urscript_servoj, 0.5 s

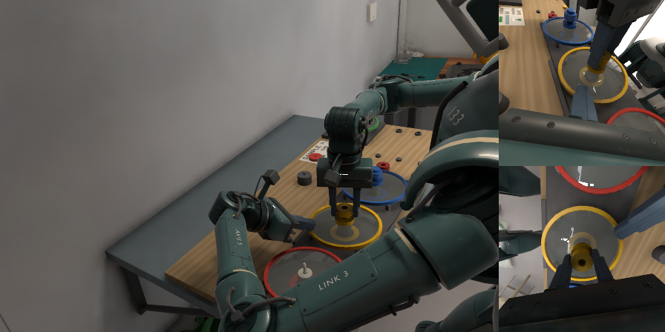R joints 76 17 -81 116 -100 101 165, 326 -5 944, 0 -1 -100, 93 38 0, 35. L joints 54 39 -65 93 -60 76 -80, 386 49 922, -42 -74 -52, -87 50 -1, 0. Torso joints 398. Base. Camera 17 674 1478, 56 -68 -48, -81 -58 -12
servoj([1.3220, 0.2930, -1.4126, 2.0251, -1.7512, 1.7576, 2.8818]) # right
rq_move(174) # right
servoj([0.9422, 0.6869, -1.1413, 1.6203, -1.0435, 1.3233, -1.3996]) # left
rq_move(255) # left
set_torso([0.398])
set_base([0.000, 0.000, 0.0000])

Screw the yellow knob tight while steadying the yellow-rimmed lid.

servoj([1.3231, 0.2939, -1.4139, 2.0227, -1.7519, 1.7553, 2.8607]) # right
rq_move(148) # right
servoj([0.9379, 0.6832, -1.1596, 1.6138, -1.0716, 1.3209, -1.3956]) # left
set_torso([0.397])
